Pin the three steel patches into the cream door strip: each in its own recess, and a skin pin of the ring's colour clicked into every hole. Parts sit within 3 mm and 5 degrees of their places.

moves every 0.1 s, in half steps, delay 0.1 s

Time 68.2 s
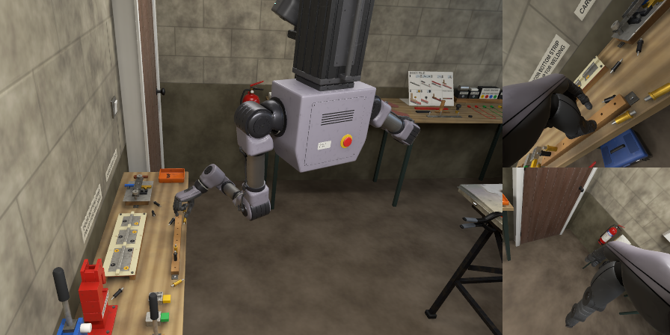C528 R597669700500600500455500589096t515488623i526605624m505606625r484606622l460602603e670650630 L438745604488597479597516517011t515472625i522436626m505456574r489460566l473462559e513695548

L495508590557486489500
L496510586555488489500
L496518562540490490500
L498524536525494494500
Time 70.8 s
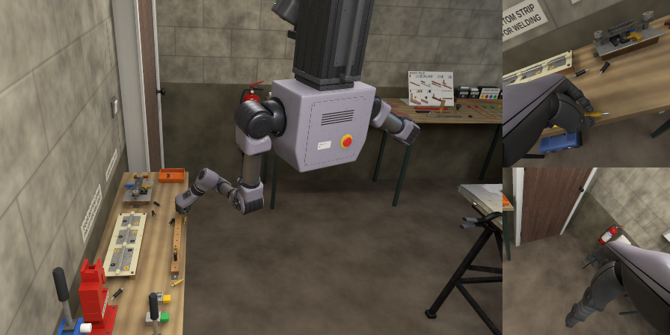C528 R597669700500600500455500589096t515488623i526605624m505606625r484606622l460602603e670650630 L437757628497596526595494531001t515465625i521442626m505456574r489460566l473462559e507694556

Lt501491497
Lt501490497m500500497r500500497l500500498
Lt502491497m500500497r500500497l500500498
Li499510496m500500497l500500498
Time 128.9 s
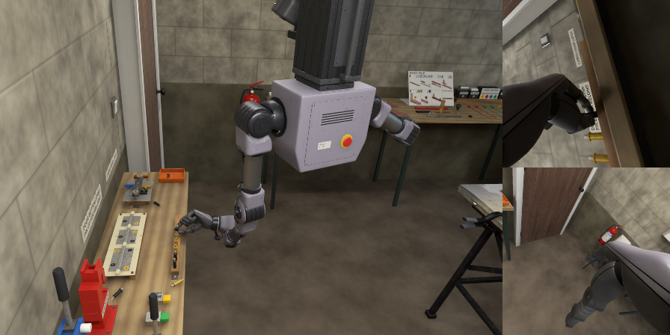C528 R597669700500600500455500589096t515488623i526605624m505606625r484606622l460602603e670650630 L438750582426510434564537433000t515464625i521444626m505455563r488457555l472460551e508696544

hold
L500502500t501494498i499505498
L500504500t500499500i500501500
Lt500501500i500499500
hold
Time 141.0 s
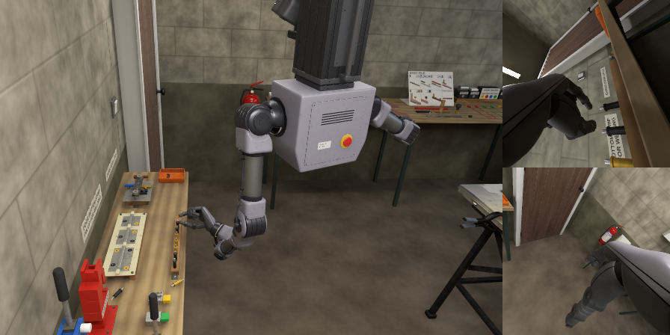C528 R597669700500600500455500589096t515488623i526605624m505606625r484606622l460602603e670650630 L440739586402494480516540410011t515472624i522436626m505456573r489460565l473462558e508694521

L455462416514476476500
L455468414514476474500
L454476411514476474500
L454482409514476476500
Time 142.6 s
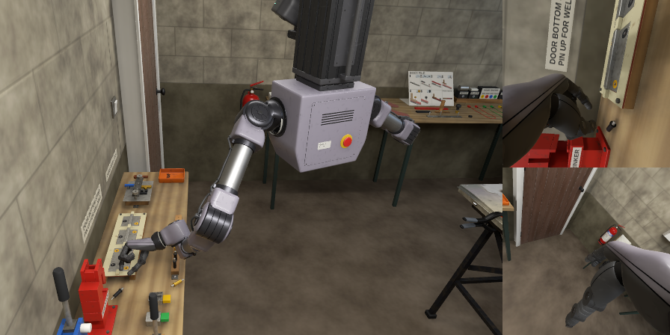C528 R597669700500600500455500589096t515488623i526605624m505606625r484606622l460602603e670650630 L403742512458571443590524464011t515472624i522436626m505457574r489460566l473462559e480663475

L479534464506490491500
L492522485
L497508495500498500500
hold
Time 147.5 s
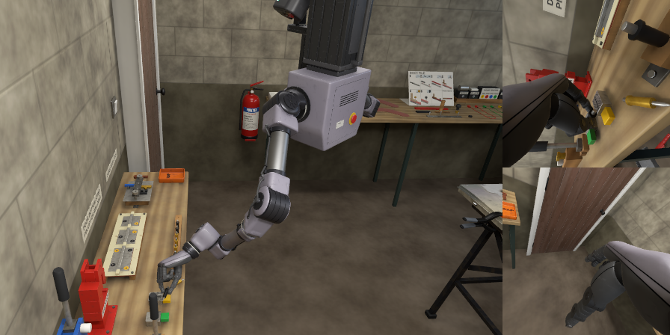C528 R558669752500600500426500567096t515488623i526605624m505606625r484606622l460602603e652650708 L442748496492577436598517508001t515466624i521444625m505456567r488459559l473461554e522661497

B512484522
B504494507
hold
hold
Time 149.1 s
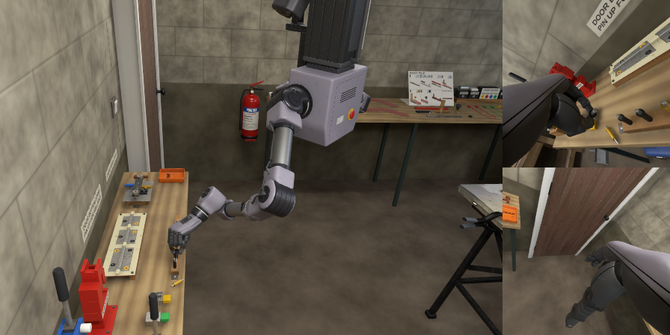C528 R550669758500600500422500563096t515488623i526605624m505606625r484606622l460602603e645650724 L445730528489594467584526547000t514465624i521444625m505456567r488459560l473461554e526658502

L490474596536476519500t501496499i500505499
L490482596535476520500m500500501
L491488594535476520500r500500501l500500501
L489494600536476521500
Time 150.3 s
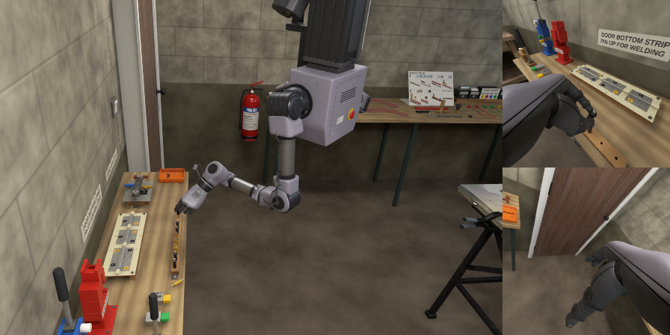C528 R550669758500600500422500563096t515488623i526605624m505606625r484606622l460602603e645650724 L437733594448582525536495593001t514466624i521444626m505456568r488459560l473461555e541695562

L493550584530480517500t502494498i500506498
L496550557521488511500i500507497m500500499r500500499l500500499
L496544531513494506500t502493498i500508497m500500498r500499498
L499526509506496502500t502492498m500500497l500499498
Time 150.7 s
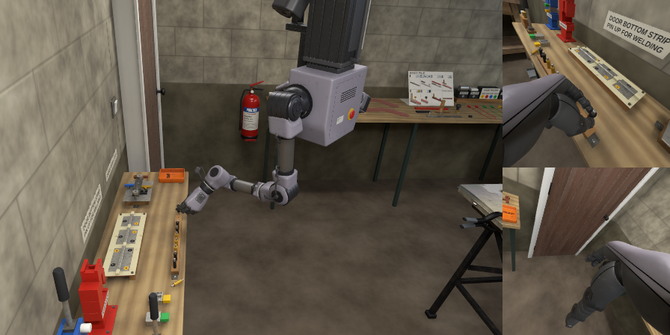C528 R550669758500600500422500563096t515488623i526605624m505606625r484606622l460602603e645650724 L435742609437571531526482595000t514466624i521444626m505456568r488459560l473461554e541696577

Lr500499498
Lt502493498i500506498m500499498
L501500498t501496499i499504499m500499500
Lm500500502r500501501l500501501
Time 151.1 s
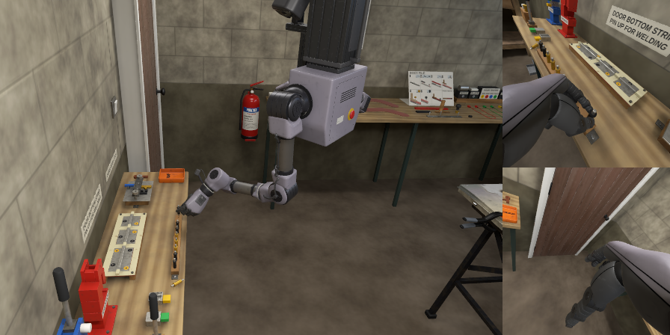C528 R550669758500600500422500563096t515488623i526605624m505606625r484606622l460602603e645650724 L435745610435569532525480595000t514465624i521444626m505456564r488458557l472460552e541696578

Lr500501502
Lm500501502r500501502l500501502
hold
L500502500
L498504499499500502500
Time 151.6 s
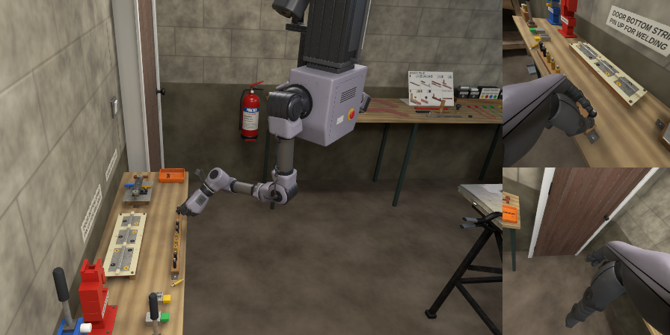C528 R550669758500600500422500563096t515488623i526605624m505606625r484606622l460602603e645650724 L435745610436570532525480595000t514466624i521444626m505456567r488459559l473461554e541696578

L497508498
L498508499
L500508500
hold
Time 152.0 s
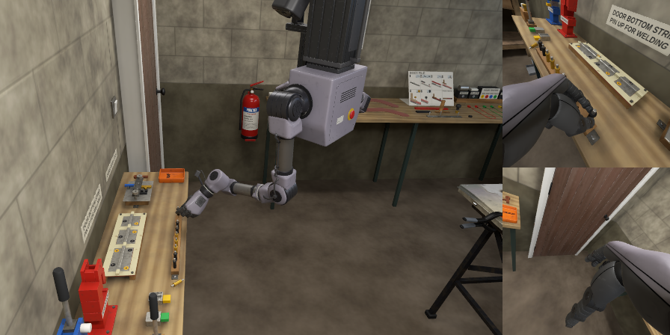C528 R550669758500600500422500563096t515488623i526605624m505606625r484606622l460602603e645650724 L435746610435569532525480595000t514466624i521444626m505457567r488459559l473461555e540696578

hold
hold
L500502500
L500504500
L500506500
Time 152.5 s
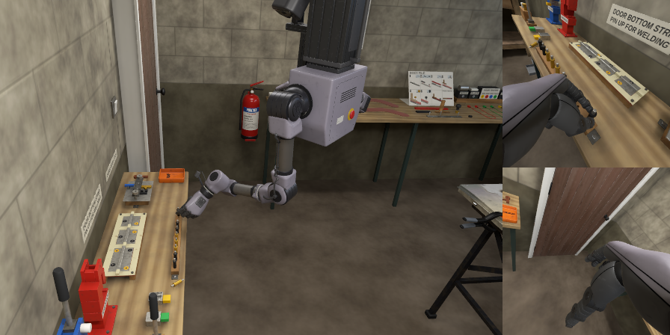C528 R550669758500600500422500563096t515488623i526605624m505606625r484606622l460602603e645650724 L435747610435569531525480595000t514466624i521444626m505457567r488459559l473461555e540696578

L500508500
L500508500
L500508500
L500506500
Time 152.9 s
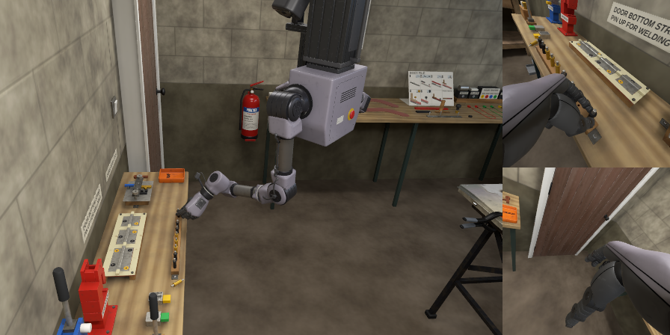C528 R550669758500600500422500563096t515488623i526605624m505606625r484606622l460602603e645650724 L435749610435569531525480595000t514466624i521444626m505457567r488459559l473461555e540696578

hold
hold
L499502502t501497499i500504498m500500501r500500501
L499504502t500499500i500501500r500500501
L500502500t500501500i500499500m500500499r500500499
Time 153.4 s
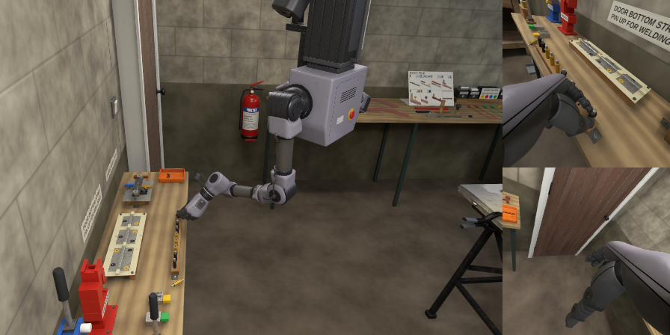C528 R550669758500600500422500563096t515488623i526605624m505606625r484606622l460602603e645650724 L435750610435569531525480595001t514466624i521444626m505457568r488459560l473461555e539696578

Lm500500499r500500499
Lt500501500i500499500
L503500499t500501500i500499500
L517492492t500503500i500497500
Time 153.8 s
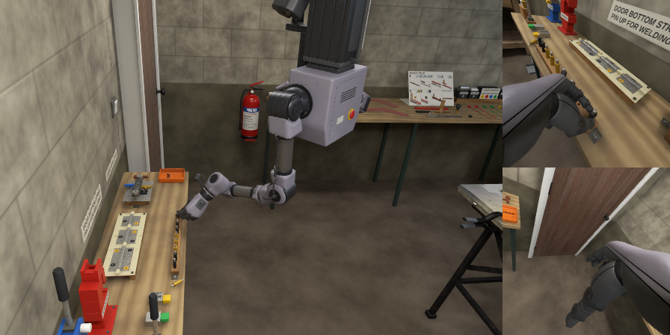C528 R550669758500600500422500563096t515488623i526605624m505606625r484606622l460602603e645650724 L435750610435569532525480595003t514467624i521443626m505457567r488459559l473461555e539696578

L533484483500502500500t501506500i501492500m500500502r500500502l500500501
L533472483499504497500m500500505r500501504l500501503
L526466486498508492500t501503500m500500506r500501505l500501504
L539496477495516482500t500499500i500499499r500501504
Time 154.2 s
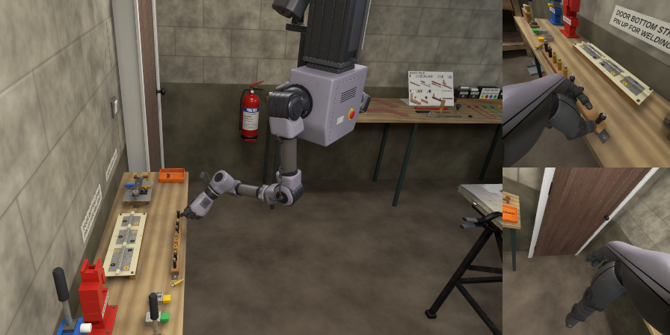C528 R551669758500600500422500563096t515488623i526605624m505606625r484606622l460602603e645650724 L440746607436570532526480594011t515472624i522436626m505457569r489459561l473462556e546695575

L559536465491526473500t500499500m500500502l500500502
L570554455490532465500m500500501r500500502
L569556457490532465500m500500501r500500501
L567558456491532466500
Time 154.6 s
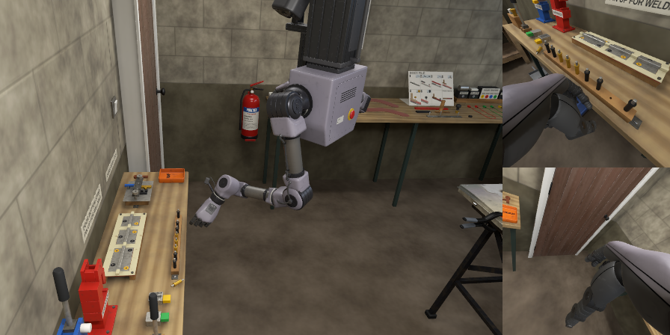C528 R550669758500600500422500563096t515488623i526605624m505606625r484606622l460602603e645650724 L455753599461584538540478589011t515472624i522435625m505457573r489460566l473462559e553694567

L566558450494534465500
L559556443497536465500
L556556441497538465500
L547550442499536468500
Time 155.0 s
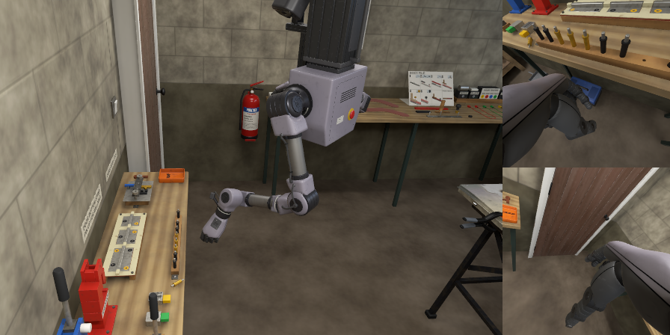C528 R550669758500600500422500563096t515488623i526605624m505606625r484606622l460602603e645650724 L470766588494591541556469577011t515472624i522435625m505457574r489460566l473462559e556691553

L544546440501534469500
L544542433504538472500
L547540428507542471500
L545532427509540472500
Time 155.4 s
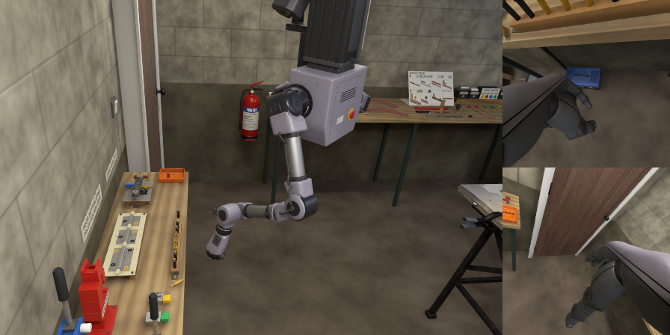C528 R550669758500600500422500563096t515488623i526605624m505606625r484606622l460602603e645650724 L481776574526588539567454558011t515472624i522435625m505457574r489460566l473462559e552687538

L540520431513536477500
L539508425517538478500
L538502417520540480500
L529494419522538485500
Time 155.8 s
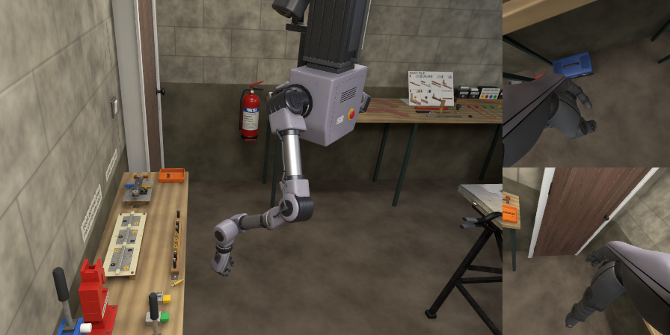C528 R550669758500600500422500563096t515488623i526605624m505606625r484606622l460602603e645650724 L492780558553577536571437532011t515472624i522435625m505457574r489460566l473462559e545678522

L522484426523536491500
L513470425527536499500
L501460422528536504500
L489454429527532510500
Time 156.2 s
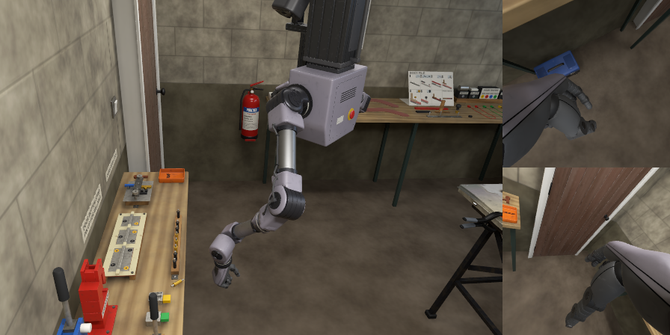C528 R550669758500600500422500563096t515488623i526605624m505606625r484606622l460602603e645650724 L496775541565568533572431499011t515472624i522435625m505457574r489460566l473462559e534665506

L479452441526528515500
L471454453521524519500
L462452459517522521500
L458452463515518522500
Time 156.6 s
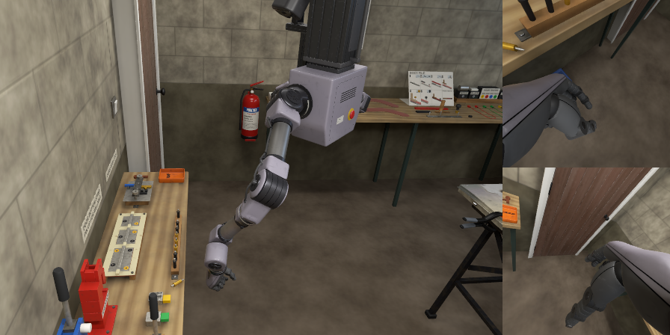C528 R550669758500600500422500563096t515488623i526605624m505606625r484606622l460602603e645650724 L492766529564570531577441475011t515472624i522435625m505457574r489460566l473462559e519647496

L448452466512516525500
L437458473510514528500
L421460475509514530500
L408464476506514530500
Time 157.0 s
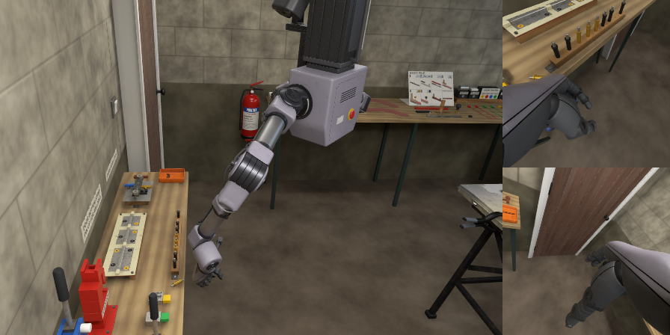C528 R550669758500600500422500563096t515488623i526605624m505606625r484606622l460602603e645650724 L478755520552580529583462459011t515472624i522435625m505457574r489460566l473462559e503634495

L405472481505512529500
L401476483503510528500
L401480483501510527500
L414490485501508524500
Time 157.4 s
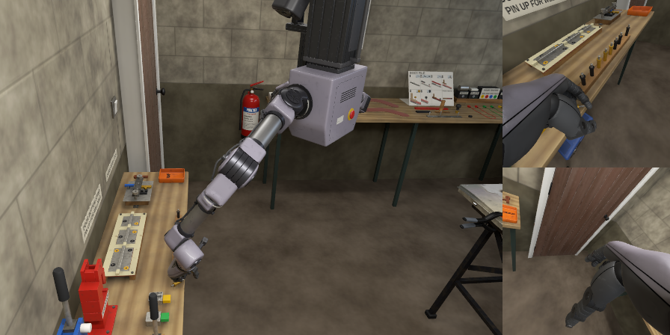C528 R550669758500600500422500563096t515488623i526605624m505606625r484606622l460602603e645650724 L456749516535589527585482450011t515472624i522435625m505457574r489460566l473462559e496632498

L443506489501504517500
L468514494499502509500
L488510500
hold
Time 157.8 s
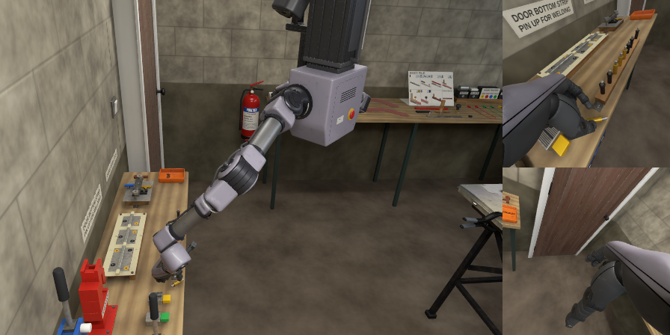C528 R550669758500600500422500563096t515488623i526605624m505606625r484606622l460602603e645650724 L445750514527593526584490447011t515472624i522435625m505457574r489460566l473462559e496639501

hold
hold
hold
L501520498
L501538498
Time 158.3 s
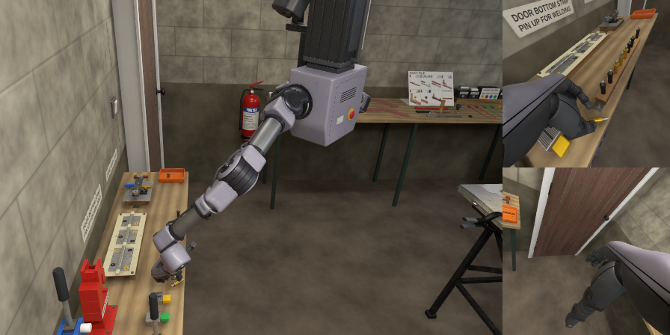C528 R550669758500600500422500563096t515488623i526605624m505606625r484606622l460602603e645650724 L444750514527593526585491447011t515472624i522435625m505457574r489460566l473462559e496640501

L503538502502500501500
L499526502
L498512499
L500504500
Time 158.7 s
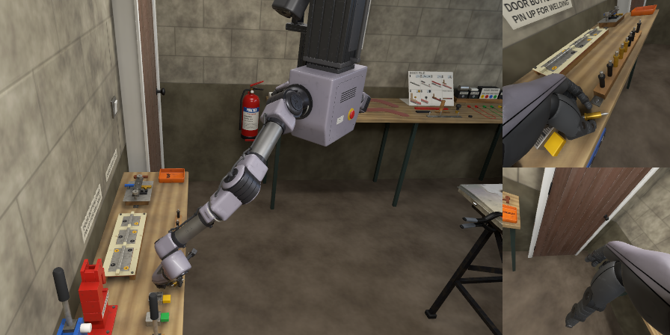C528 R550669758500600500422500563096t515488623i526605624m505606625r484606622l460602603e645650724 L444757514526593527585491447011t515472624i522435625m505457574r489460566l473462559e499650504

hold
Lt501495499i500503499m500500499r500500499l500500499
Lt501492498i500506498m500500497r500500497l500500497
hold
Lt500495499m500500497r500500497l500500498
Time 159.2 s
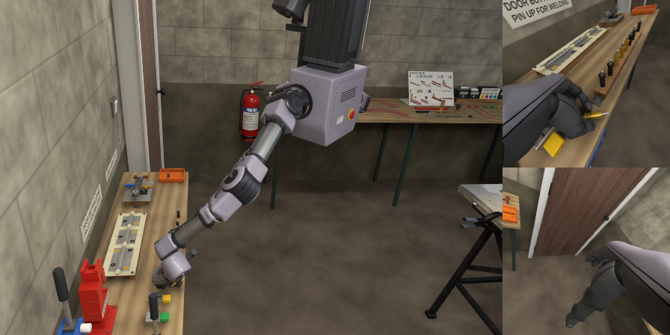C528 R550669758500600500422500563096t515488623i526605624m505606625r484606622l460602603e645650724 L444758514526593527585491447006t516468623i522439624m505457573r489460565l473462558e499650505

Li500501500m500500497r500500497l500500498
Li500501500m500500497l500500498
Lt500497499i500502500m500500497r500500497l500500498
Lt500499500i500500501m500500497l500499498
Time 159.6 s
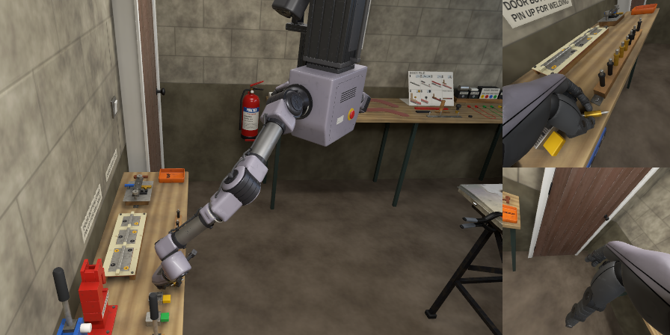C528 R550669758500600500422500563096t515488623i526605624m505606625r484606622l460602603e645650724 L444758514526593527585491447001t516465623i522441623m505457569r489460561l473462555e499650505

Lt500501501i500499501
Lt500501500i500499500m500500501r500500501l500500501
L500498500i500500499m500500502
L500484500
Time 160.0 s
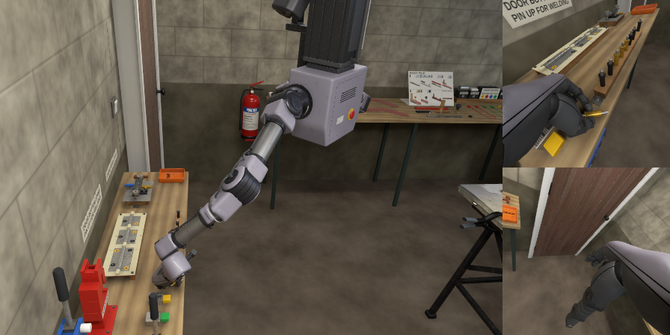C528 R550669758500600500422500563096t515488623i526605624m505606625r484606622l460602603e645650724 L444758514526593527585491447002t516466623i522441624m505457566r489460559l473461554e499650505

L500468500
L498464499t499503501i500498501m500500503r500500503l500501502
L500470500t499504501i500496502m500500504r500500504l500501503
L502482501t499505501i500496502m500500505r500500504l500500503
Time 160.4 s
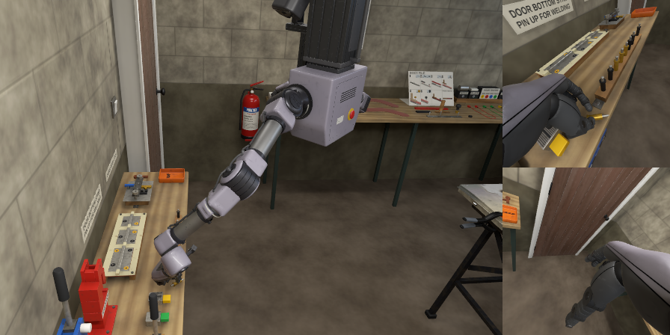C528 R550669758500600500422500563096t515488623i526605624m505606625r484606622l460602603e645650724 L444752513526593526585491447003t516466623i522441623m505457569r489460561l473462555e497643502

Li500497501r500500503l500500503
Lt500502501
Li500499500m500500501
Li500499500
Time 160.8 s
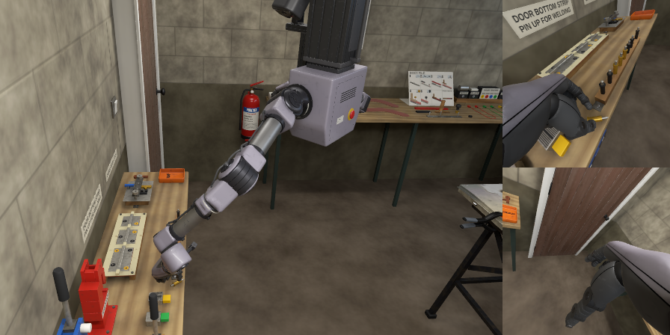C528 R550669758500600500422500563096t515488623i526605624m505606625r484606622l460602603e645650724 L444750514526593527585491447010t515471624i522436625m505457574r489460565l473463559e496640501

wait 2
L497520501500498500500
L497538501498496499500
L501536503
L499526502
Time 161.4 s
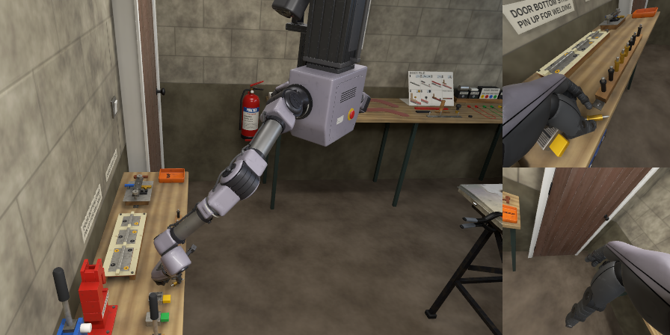C528 R550669758500600500422500563096t515488623i526605624m505606625r484606622l460602603e645650724 L444754514526593527585491449010t515471625i522436625m505457574r489460566l473463559e498645502

L498514499
hold
Li500499501
hold
Lt500497500
Lt500494500i500503500
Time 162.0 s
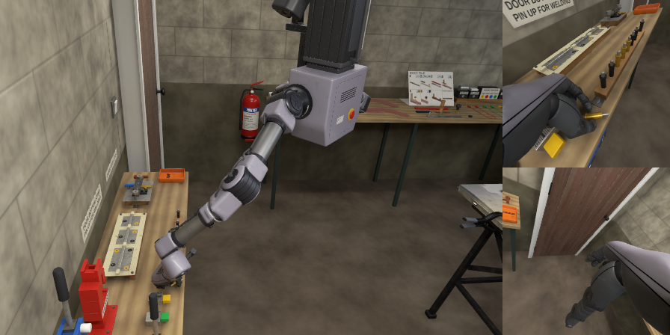C528 R550669758500600500422500563096t515488623i526605624m505606625r484606622l460602603e645650724 L444757514526593527585491449010t515471625i522437625m505457574r489460566l473463559e499649504

Li500504500
Lt500495500i500505500
L504504498t500495500i499505500
Lt500495500i500506500
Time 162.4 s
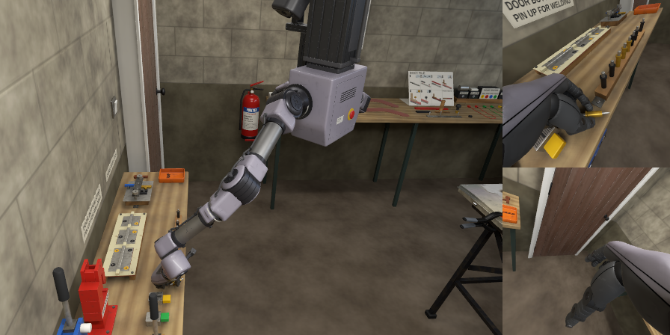C528 R550669758500600500422500563096t515488623i526605624m505606625r484606622l460602603e645650724 L443757514526593527585491449003t515466625i522439626m505457574r489460566l473463559e499649504

Lt500494500i500506500
Lt500496498i499505498
Lt501492496i499509496m500500498r500500498l500499498
Lt501488495i499513494m500500497r500500497l500500497
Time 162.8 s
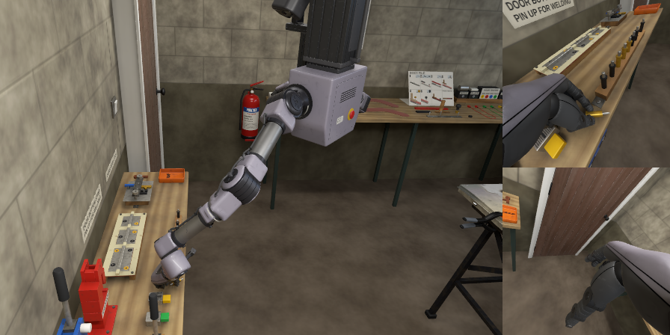C528 R550669758500600500422500563096t515488623i526605624m505606625r484606622l460602603e645650724 L443757514526593527585491449000t515463625i521441626m505457574r489460565l473463559e499649504

Li499512495m500500497r500500497
L503504499500500500500i499511496m500500497r500500497l500500498
Lm500500497r500500497l500500498
Lm500500497l500500498
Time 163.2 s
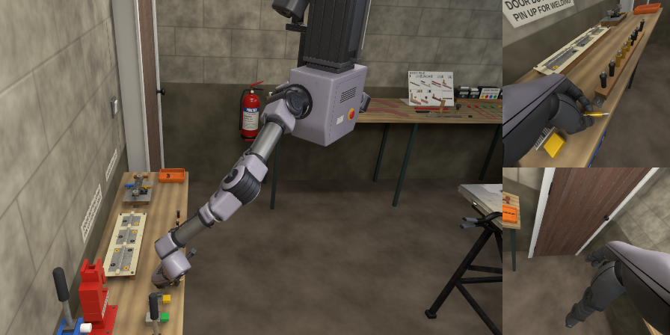C528 R550669758500600500422500563096t515488623i526605624m505606625r484606622l460602603e645650724 L444757514526593527586491449000t515463624i521443625m505457570r489460561l473462556e499650504

Lm500500497r500499497l500500498
L503498499
L500480500498500499500m500500497r500499497l500499498
L493458503496502495500t502490497i499509496m500500497r500499498l500499498
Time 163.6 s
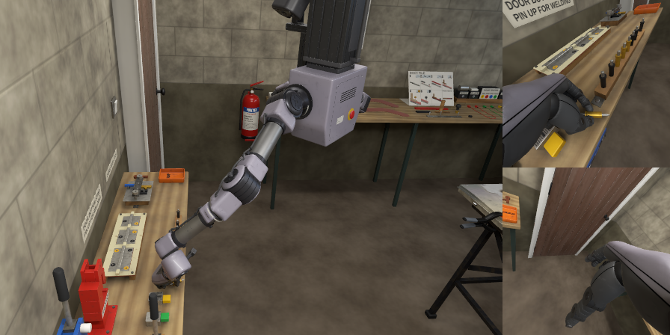C528 R550669758500600500422500563096t515488623i526605624m505606625r484606622l460602603e645650724 L444757514526593527586491449000t513463624i521443625m505457567r488459558l473462554e499649504

L475454512488510485500t503492498i499508497
L457462525479516474500t504490497i499509496m500499498r500499499l500499499
L446466532472518470500t504489497i499510497r500499499l500499499
L443466529469520468500t503490497i499509497m500499499
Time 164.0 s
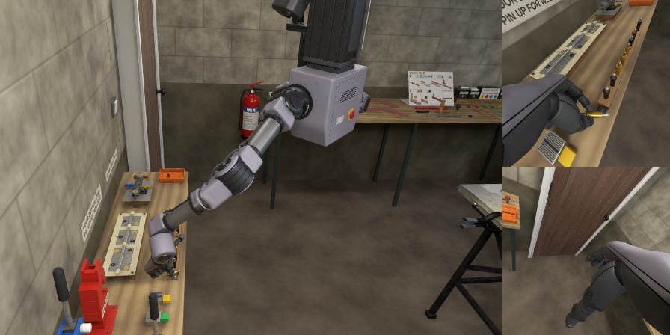C528 R550669758500600500422500563096t515488623i526605624m505606625r484606622l460602603e645650724 L438748517541590513578473444000t514463624i521443625m505456563r488458556l473461552e493640503

L443468532465520470500t503489496i499510496l500499499
L446472539463518476500i499511495
L455472554460520488500i499511496
L468476567461520505500
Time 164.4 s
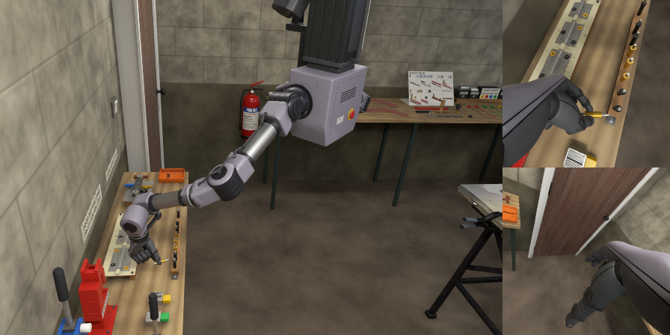C528 R550669758500600500422500563096t515488623i526605624m505606625r484606622l460602603e645650724 L426740524558580484562444445000t514463624i521443625m505455563r488457556l472460551e487653514

L487486568467518524500
L502494566476514537500
L514500562482512543500
L517502561485512545500
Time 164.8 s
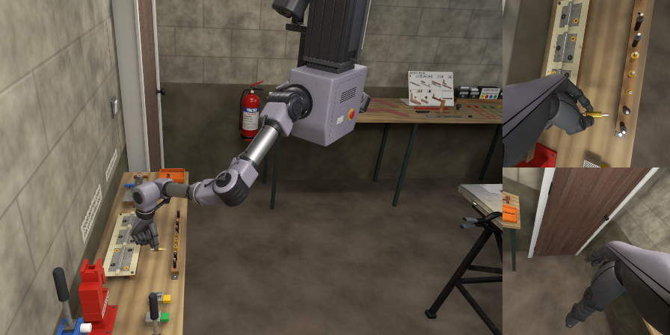C528 R550669758500600500422500563096t515488623i526605624m505606625r484606622l460602603e645650724 L423737536541582461566443451000t514463624i521442625m505455563r488457556l472460551e491658515

L517502561487512546500
L514500562488512547500
L513498564490510548500t504489497
L512496563490508548500
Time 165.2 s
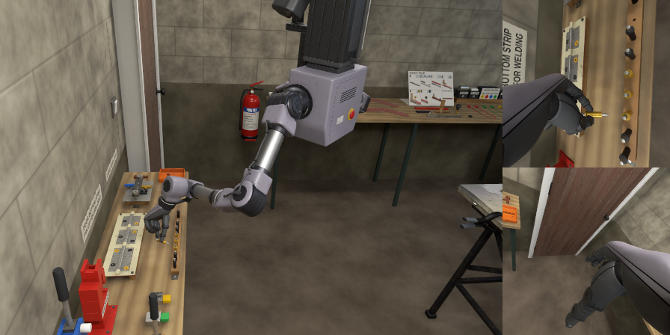C528 R550669758500600500422500563096t515488623i526605624m505606625r484606622l460602603e645650724 L425737551503586449579467449000t514463624i521443625m505455563r488457556l472460551e505668516

L509492563492506549500
L505490565493504548500
L501486560494504546500
L501486560498504544500
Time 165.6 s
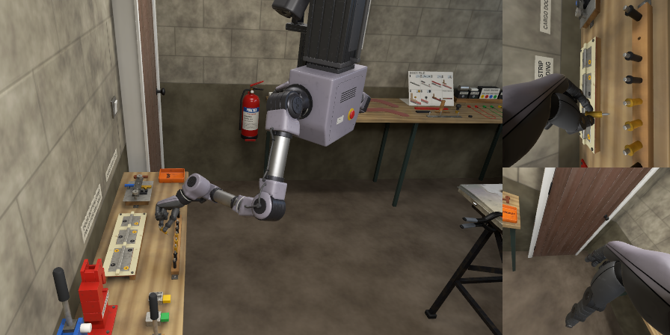C528 R550669758500600500422500563096t515488623i526605624m505606625r484606622l460602603e645650724 L426734565471578445585494447000t515463624i521443625m505455563r488457556l472460551e523684529

L503488562499508542500
L506492568500516543500
L514502569500526540500
L521510564499536535500
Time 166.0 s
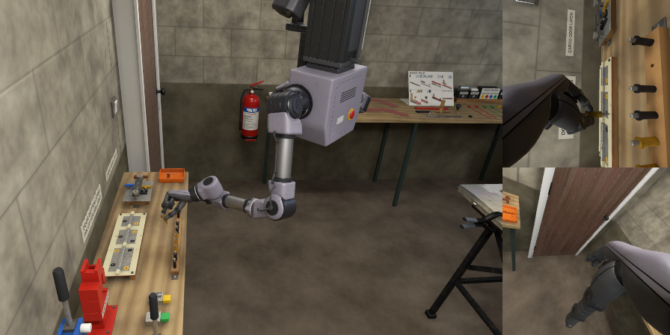C528 R550669758500600500422500563096t515488623i526605624m505606625r484606622l460602603e645650724 L426730580443564449577521440000t515463624i521442625m505455563r488457556l472460551e534690541

L526518555497542527500
L529524547496546521500
L531528544495548516500
L529532540494548513500
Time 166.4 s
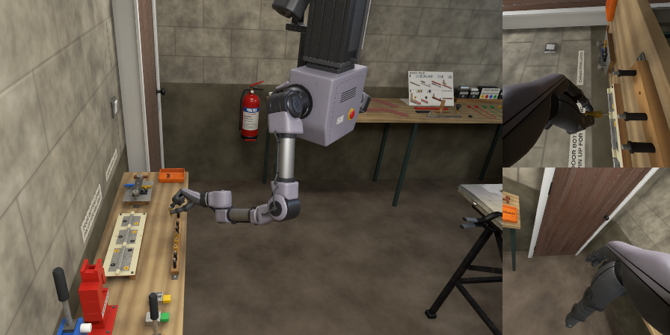C528 R550669758500600500422500563096t515488623i526605624m505606625r484606622l460602603e645650724 L431733593418549469550533420000t515463624i521442625m505455563r488457556l472460551e537688537

L524534533495542511500
L518536524496534509500
L510542514498520503500
L501540503498508499500
